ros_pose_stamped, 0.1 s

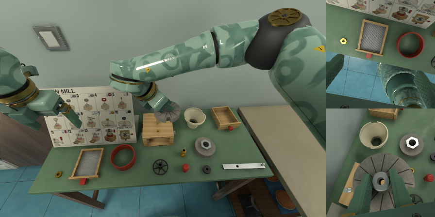R 460 -45 1090, 29 -50 -82, -86 -51 1, 28. L 380 293 1115, 9 0 -100, 1 -100 0, 110. Base. Camera 126 -6 1436, 68 -5 -73, -7 -100 0
right_pose: {position: {x: 0.4601, y: -0.0447, z: 1.0900}, orientation: {x: 0.828, y: -0.473, z: 0.261, w: 0.154}}
right_gripper: {position: 0.0277}
left_pose: {position: {x: 0.3803, y: 0.2931, z: 1.1154}, orientation: {x: -0.999, y: -0.003, z: -0.044, w: 0.000}}
left_gripper: {position: 0.1100}
base: {forward: 0.0000, left: 0.0000, turn_left: 0.000}

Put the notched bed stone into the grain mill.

right_pose: {position: {x: 0.4679, y: -0.0400, z: 1.0910}, orientation: {x: 0.827, y: -0.472, z: 0.263, w: 0.154}}
right_gripper: {position: 0.0000}
left_pose: {position: {x: 0.3800, y: 0.2934, z: 1.1154}, orientation: {x: -0.999, y: -0.003, z: -0.044, w: 0.000}}
